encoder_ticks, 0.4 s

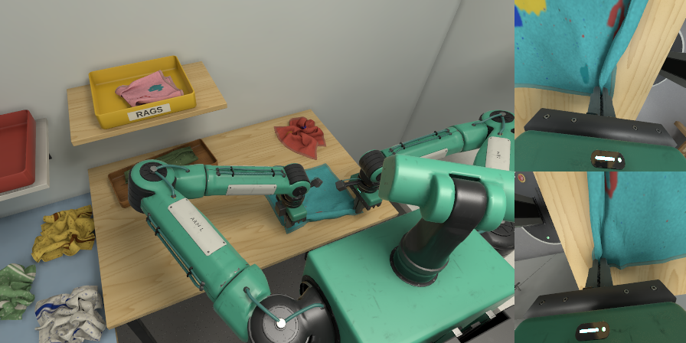R joints 92 55 -103 138 81 -82 -6, 380 -202 14, 1 0 -100, 100 0 1, 2. L joints 99 23 -107 122 89 -74 8, 417 34 18, 1 1 -100, -100 0 -1, 3. Torso joints 615. Base. Camera -93 360 921, 62 -26 -74, -39 -92 1
3093,2669,881,3623,2974,1120,1985,2,3177,2310,828,3442,3063,1201,2143,3,615,0,0,2048

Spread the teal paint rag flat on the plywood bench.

3091,2667,879,3629,2972,1116,1993,23,3175,2310,827,3450,3059,1201,2152,32,614,0,0,2048
